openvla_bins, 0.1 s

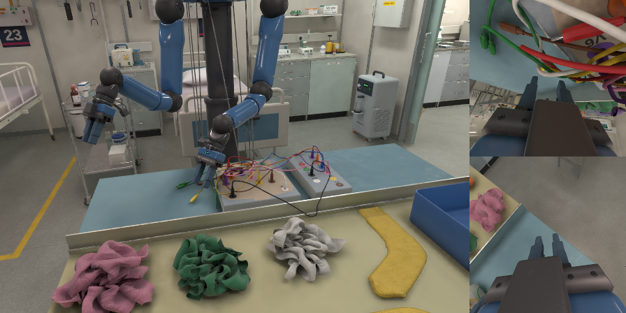R -482 -56 1047, -28 95 -13, -86 -19 47, 21. L -121 93 1131, -35 94 -5, 76 25 -60, 40. Base. Camera 630, -3 -91 -42

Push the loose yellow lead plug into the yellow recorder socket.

128 128 128 128 128 128 57 125 129 129 128 128 128 108 128 128 128
